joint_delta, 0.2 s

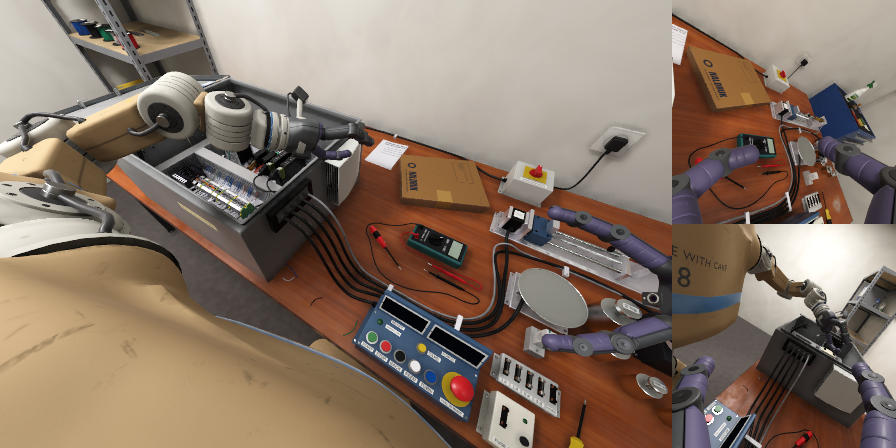R joints 49 48 -31 108 -62 47 121, 318 -110 1103, -26 96 -10, 87 28 41, 126, tips 0 -74 146, 0 74 147. L joints 38 74 -27 135 -38 -12 -124, 442 224 1074, 70 -62 -37, -18 -65 74, 51, tips 0 39 140, 0 -29 131. Torso joints 479. Camera 85 42 1341, 51 34 -79, 55 -84 0

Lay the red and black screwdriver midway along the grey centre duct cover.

R499501501501500501500500 L681356424467263419650489t500491490i500502499
